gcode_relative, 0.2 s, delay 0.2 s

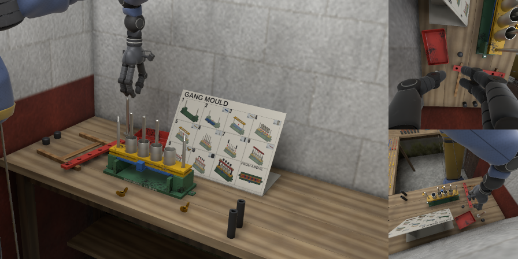R 800 -15 246, -3 -3 -100, -99 -12 3, 30, tips 0 -27 177, 15 26 178, -15 25 178. Base. Camera -565 -1238 860, 76 52 -39, 58 -81 6

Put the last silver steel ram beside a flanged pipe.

G91 G1 X24.4 Y37.3 Z-11.5 A0.5 B-0.8 C0.0 S30.3
